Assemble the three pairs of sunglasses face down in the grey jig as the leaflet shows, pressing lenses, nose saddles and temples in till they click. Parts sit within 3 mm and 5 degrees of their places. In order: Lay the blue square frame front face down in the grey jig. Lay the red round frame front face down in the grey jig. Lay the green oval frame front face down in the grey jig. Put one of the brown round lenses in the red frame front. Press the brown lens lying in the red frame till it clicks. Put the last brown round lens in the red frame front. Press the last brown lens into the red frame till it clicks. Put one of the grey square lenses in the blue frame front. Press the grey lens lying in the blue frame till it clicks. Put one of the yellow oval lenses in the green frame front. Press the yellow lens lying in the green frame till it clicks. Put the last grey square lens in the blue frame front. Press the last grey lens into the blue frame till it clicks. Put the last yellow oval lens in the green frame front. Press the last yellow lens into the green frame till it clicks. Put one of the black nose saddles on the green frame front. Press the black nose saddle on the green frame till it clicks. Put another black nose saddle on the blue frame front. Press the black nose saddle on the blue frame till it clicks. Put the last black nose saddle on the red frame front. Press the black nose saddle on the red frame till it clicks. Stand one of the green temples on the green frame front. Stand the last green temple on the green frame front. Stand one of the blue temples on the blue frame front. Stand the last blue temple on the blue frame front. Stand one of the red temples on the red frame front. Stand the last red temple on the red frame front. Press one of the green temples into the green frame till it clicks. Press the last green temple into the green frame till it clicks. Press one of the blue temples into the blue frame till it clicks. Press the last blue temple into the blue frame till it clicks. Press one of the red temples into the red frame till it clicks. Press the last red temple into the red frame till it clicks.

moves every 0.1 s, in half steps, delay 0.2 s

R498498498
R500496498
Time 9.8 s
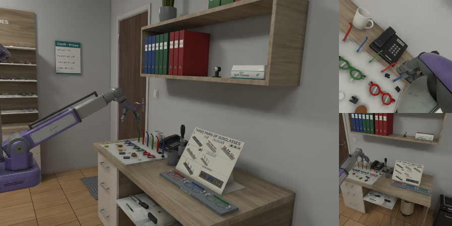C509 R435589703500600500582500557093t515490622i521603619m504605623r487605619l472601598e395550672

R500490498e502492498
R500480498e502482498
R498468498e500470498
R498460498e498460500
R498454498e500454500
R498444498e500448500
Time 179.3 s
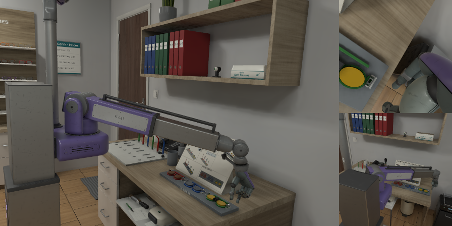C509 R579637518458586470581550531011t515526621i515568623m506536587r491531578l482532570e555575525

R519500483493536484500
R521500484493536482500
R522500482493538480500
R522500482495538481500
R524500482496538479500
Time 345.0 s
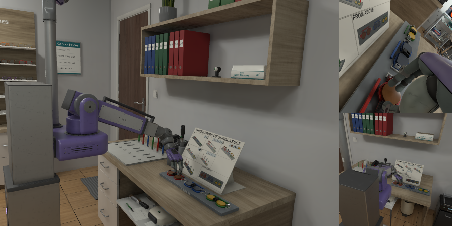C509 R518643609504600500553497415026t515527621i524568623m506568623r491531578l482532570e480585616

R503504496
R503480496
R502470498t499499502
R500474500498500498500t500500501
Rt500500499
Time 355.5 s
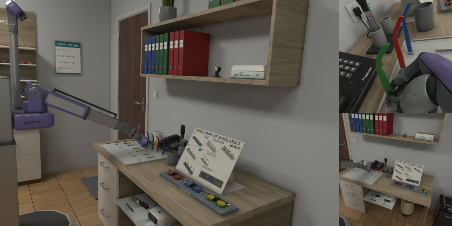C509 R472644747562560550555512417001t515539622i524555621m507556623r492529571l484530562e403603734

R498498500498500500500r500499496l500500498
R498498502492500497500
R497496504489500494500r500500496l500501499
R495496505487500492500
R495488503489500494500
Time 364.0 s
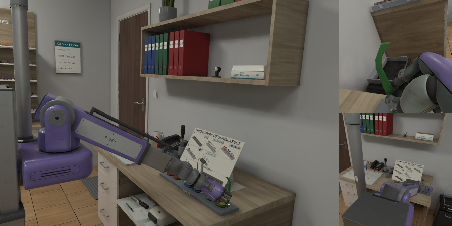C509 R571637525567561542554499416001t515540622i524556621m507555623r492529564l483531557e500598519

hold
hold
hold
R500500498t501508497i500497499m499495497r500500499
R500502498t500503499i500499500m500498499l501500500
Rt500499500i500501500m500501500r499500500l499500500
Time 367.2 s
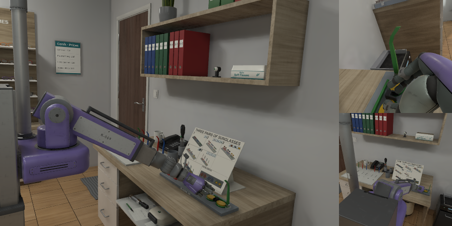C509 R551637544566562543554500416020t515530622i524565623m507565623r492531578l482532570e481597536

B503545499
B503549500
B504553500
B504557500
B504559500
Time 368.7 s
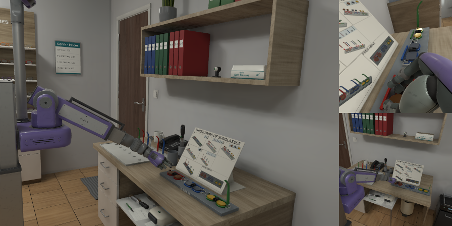C509 R501637627566562542554500416020t515530622i524565623m507565623r492531578l482532570e431597620

B506577499
B505576499
B505577500
B506577500
B506576500
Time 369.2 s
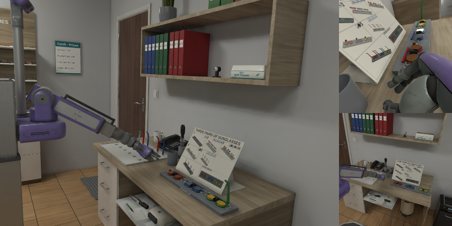C509 R481637662567562542554500416020t515530622i524565623m507565623r492531578l482532570e411597655

B505574500
B505573500
B505570499
B505569499
B504567500
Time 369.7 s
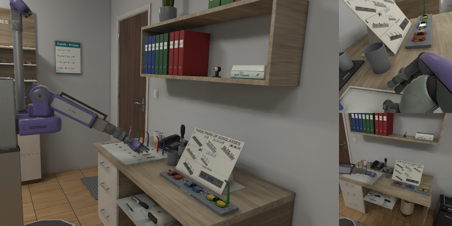C509 R461637696567562542553500415020t515530622i524565623m507565623r492531578l482532570e391597689

B504565500
B505561500
B505558499
R500500498 B504555499
B503551500
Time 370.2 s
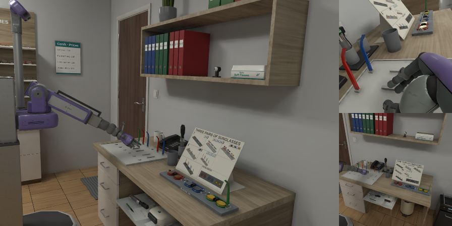C509 R444637726567562542553500415020t515530622i524565623m507565623r492531578l482532570e374597718

B503548500
B503544500
B503541500
B503536500
B502532500
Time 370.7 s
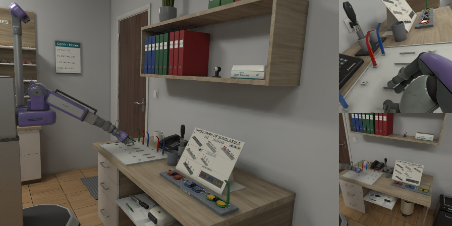C509 R431637747567562542553500415020t515530622i524565623m507565623r492531578l482532570e361597740

B502527500
B502524500
B501519500
B501514500
B501509500
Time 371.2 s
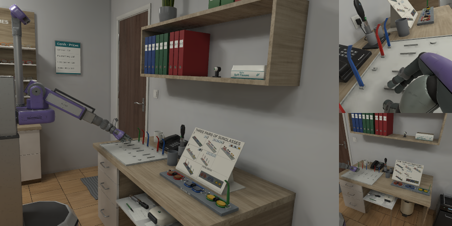C509 R424637759567562542553500415020t515530622i524565623m507565623r492531578l482532570e354597752

B500505500
hold
hold
hold
hold
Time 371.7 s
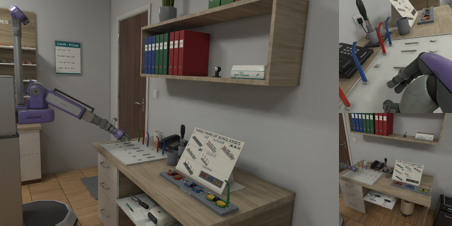C509 R423637761567562542553500415020t515530622i524565623m507565623r492531578l482532570e353597754

R503502519
R505506542502500500500
R509512571
R514516588504500503500
R514518598
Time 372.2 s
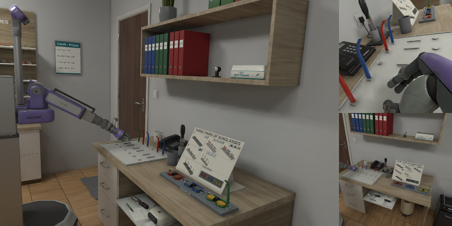C509 R424638769567561542553501415020t515530622i524565623m507565623r492531578l482532570e354598760

R515516596504498503500
R510512579
R508508554
R503504529
hold
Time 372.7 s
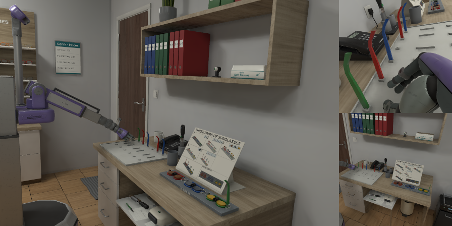C509 R427642789566562544553503416020t515530622i524565623m507565623r492531578l482532570e359602777

hold
hold
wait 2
R519502506506500503500
R538506515511498506500
R551506522513498506500
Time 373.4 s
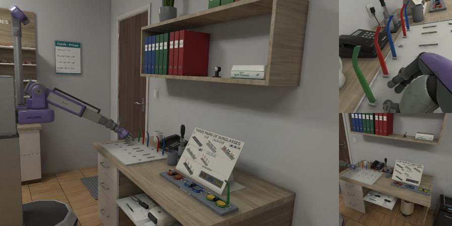C509 R427643791565562544554503416020t515530622i524565623m507565623r492531578l482532570e360602779

R549504523511498506500
R539502521
R529500518
R515498509
hold
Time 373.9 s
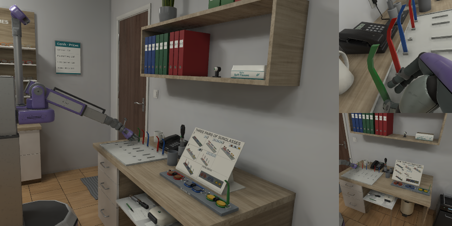C509 R438644796562561550554512417020t515530622i524565623m507565623r492531578l482532570e371602782

hold
hold
hold
Rt500504500i500494499m500496500
Rt500505500i500493499m500495500
Rt500505500i500494499m500495500
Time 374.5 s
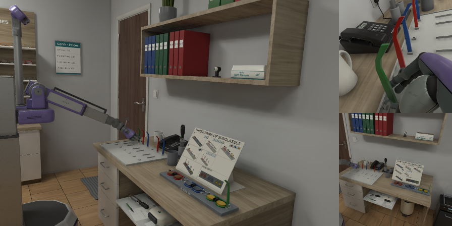C509 R439644797562561550554512417018t515531622i524564623m507564623r492531578l482532570e372602782

Rt500504500i500495499m500495500
Rt500504500i500495499m500495500
Rt500504500i500495499m500495500
Rt499505500m500495500
Rt500503498i499498499m500499499
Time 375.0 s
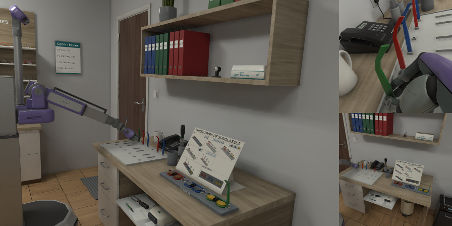C509 R439644797562561550554512417003t515537622i524555621m507556623r492531578l482532570e372602782

Rt501508496i498497499m499498498r500500498l500500499
Rt501512495i498494498m499495497r500499496l501499496
Rl502499496
Rr500499496l502500496
Rr500499496l502500496
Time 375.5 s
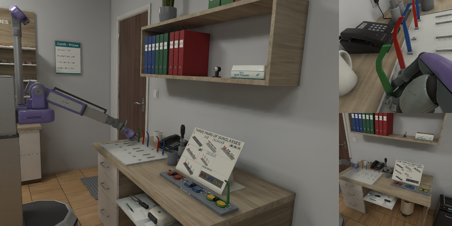C509 R439644797562561550554512417001t515538622i524554621m506555623r492530575l483531567e372602782

Rr500499496l501499496
Rr500499496l500499496
Rr500499496l500499496
R500498500496500499500r500499496
R498496502492500497500r500499496l500500498
R497494504489500496500r500500496
R497492504489500496500
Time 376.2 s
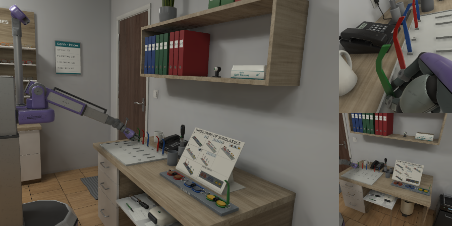C509 R439644797562561548555510417001t515538622i524554621m506555623r492528568l483530558e372603783

R497484504492500497500r500500497l501501499
R498474500494500497500
R497472493
R497476483
R492476454
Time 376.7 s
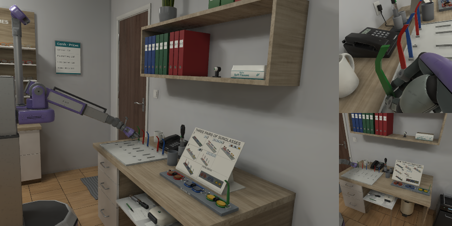C509 R439640798564563544555503416001t515538622i524554621m506555623r492528565l484531556e371600785

R486472422
R483472405
R482474407500502500500
R487480424
R489484447
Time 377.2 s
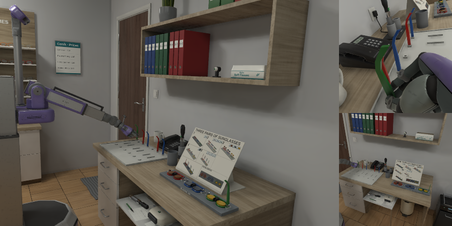C509 R436634781564563544555503416001t515538622i524554621m506555623r492528565l484531556e367595770

R495490471
hold
hold
hold
hold
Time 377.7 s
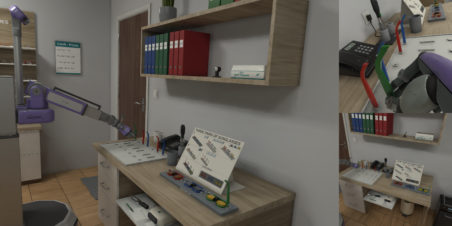C509 R435632774564563544554503416001t515538622i524554621m506555623r492528565l484531556e365593764

B500498500
B499493500
B499487500
B499482500
B498477500
B497472500
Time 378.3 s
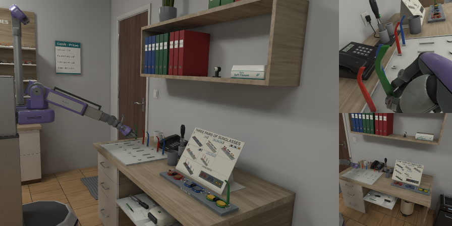C509 R437632770564563543554503416001t515538622i524554621m506555623r492528565l484531556e367593760

B497467500
B497462500
R500500498 B497458500
B496453500
B496448500
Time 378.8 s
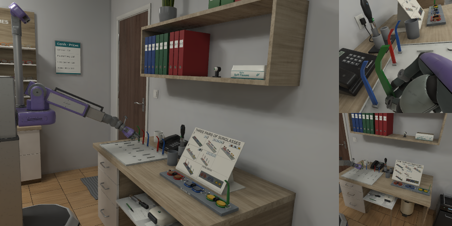C509 R446632754564563543554503416001t515538622i524554621m506555623r492528565l484531556e376593744

B496445500
B495441500
B495439500
B494435500
B494433500
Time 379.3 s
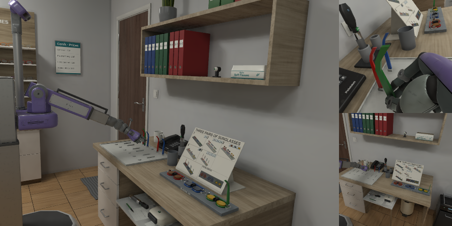C509 R461632727564563544554503416001t515538622i524554621m506555623r492528565l484531556e391593718

B494430500
B494428499
B494426499
B494426500
B494425500
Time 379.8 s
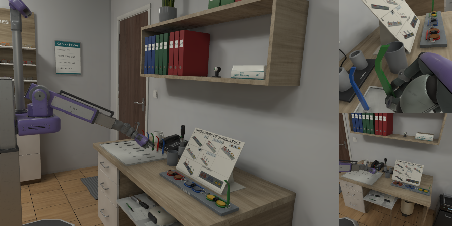C509 R479632694564563543554503416001t515538622i524554621m506555623r492528565l484531556e410593685

B494424500
B494424500
B494424500
B494424500
B494425500
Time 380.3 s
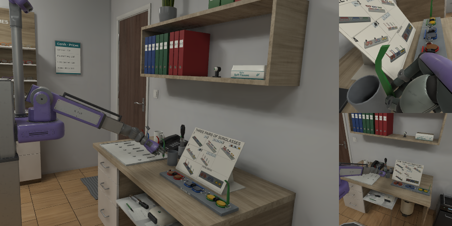C509 R499632659564563543554503416001t515538622i524554621m506555623r492528565l484531556e429593650

B494428500
B494430500
B494431500
B494433500
B494436500
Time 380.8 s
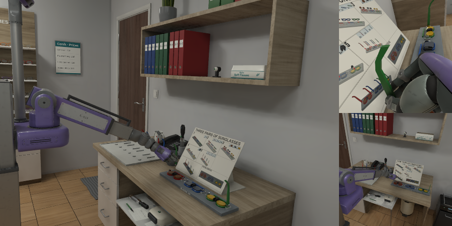C509 R518632626564563543554503416001t515538622i524554621m506555623r492528565l484531556e448593616

B495440500
B496443500
B496446499
B496450499
B496455500
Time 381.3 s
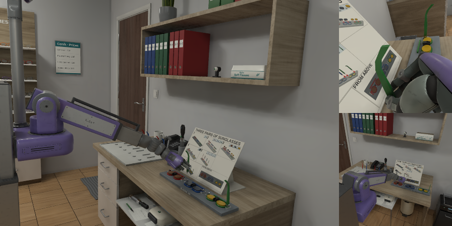C509 R534633598564563543554503416001t515538622i524554621m506555623r492528565l484531556e464593588

B496460500
B497464500
B498468500
B498474500
B498479500
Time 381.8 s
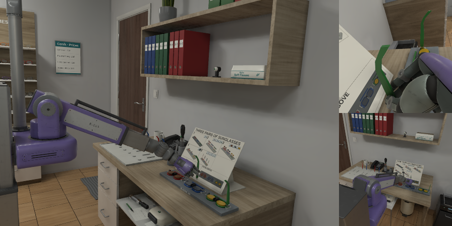C509 R544632579564563543554503416001t515538622i524554621m506555623r492528565l484531556e474593570

B498484500
B499489500
hold
hold
hold
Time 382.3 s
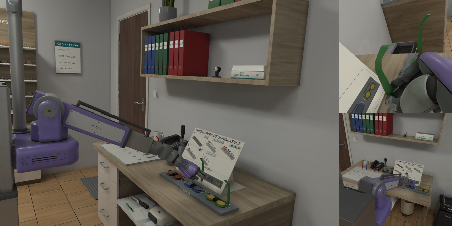C509 R548633572564563544554503416001t515538622i524554621m506555623r492528565l484531556e478593563

hold
hold
R495502473
R488506441
R480512407500502500500
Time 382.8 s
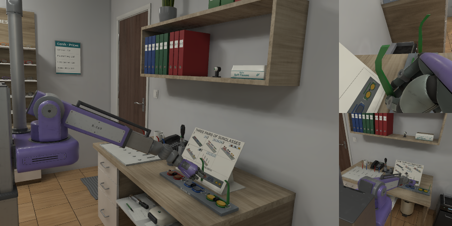C509 R547633572564563543554503416001t515538622i524554621m506555623r492528565l484531556e478593562

R479514390
R480512401500504500500
R485508426
R491506460
R497502483
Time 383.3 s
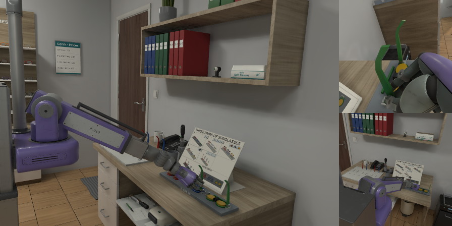C509 R543635550565563543553503415001t515538622i524554621m506555623r492528565l484531556e473595545

hold
hold
hold
R519500510
R540502517502500498500
R555504524t501510496r500501498
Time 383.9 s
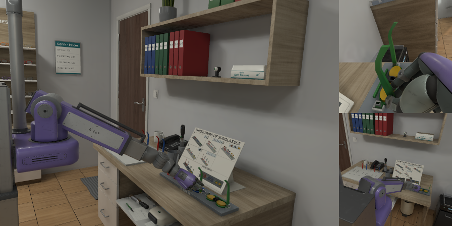C509 R543636548565563542552503415001t515538622i524554621m506555623r492528565l484531556e473595544

R551504524
R534506516
R517508507
R504510501
R500512498
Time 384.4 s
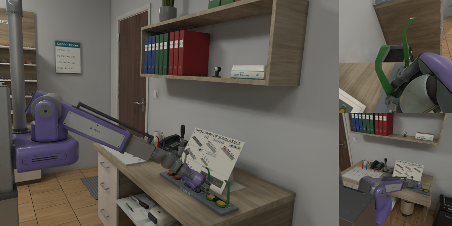C509 R554637553566562543552503415001t515538622i524554621m506555623r493529564l484531556e483597548

R498508498
hold
hold
hold
R500500500t500505498i499497499m500497499r500500499
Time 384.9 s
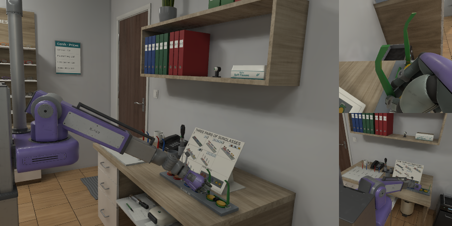C509 R554639553566562543552503415001t515538622i524554621m506555623r493529564l484531556e483599548

R500502500t501500500i500501500m500499500r500500501
Rt500499500m500501500r499500500
R498502500502500500500r500500499
Rt499499500i500501501m500502500r500500499
R496498497
R482496487t500495500i500505501m500505500r500500501l500500501
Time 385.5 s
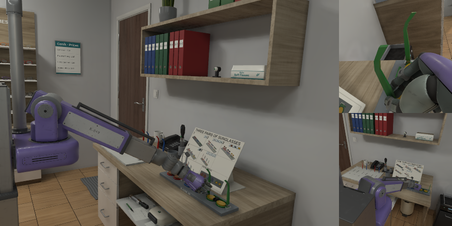C509 R554640553566562543552504415004t515536622i524555621m506556623r492529565l484531556e483599548

R467494478t500493500i500509501m500508500r499500503l499500502
R461494479t500495500l499500508
R465492493r499502508l500499508
R462490519502498500500l500501509
R460488541504498499500r500502506l500501505
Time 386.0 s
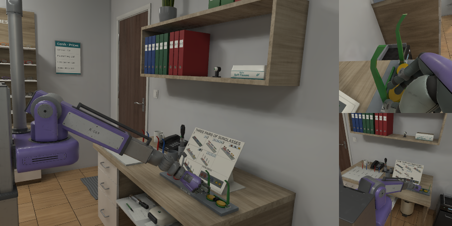C509 R548639550566562543552504415019t515530622i524564623m506564623r492529569l482531561e477598545

R461488546504498499500r500501503l500502505
R470492539r500500502l500501502
R484494523502498500500r500500502l500501502
R494498509l500500502
hold
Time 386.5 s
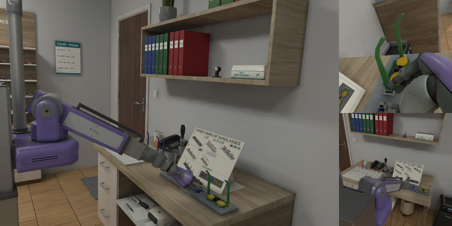C509 R540637559565560545553506416020t515530622i524565623m506565623r492531577l482532569e469596551

hold
hold
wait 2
B500504500
B501512500
R498498502 B503521500
